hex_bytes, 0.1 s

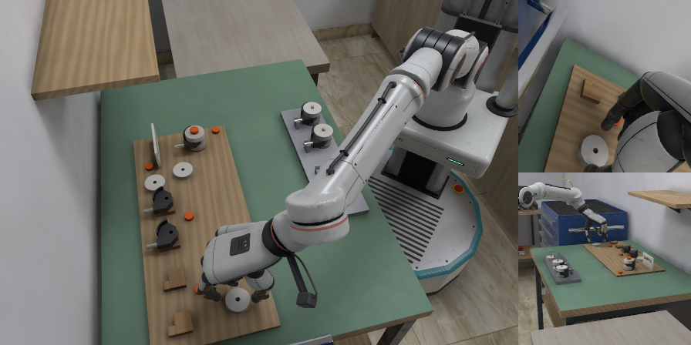R -50 779 344, 0 100 1, -100 0 4, 35, tips 21 28 176, 22 106 178, 9 61 105, -14 57 94, -30 55 85. Base. Camera 827, -1 77 64, 100 1 0

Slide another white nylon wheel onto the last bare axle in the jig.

7FD7F9838800800800BF1800800800800800800800800800800800800800800800800800800
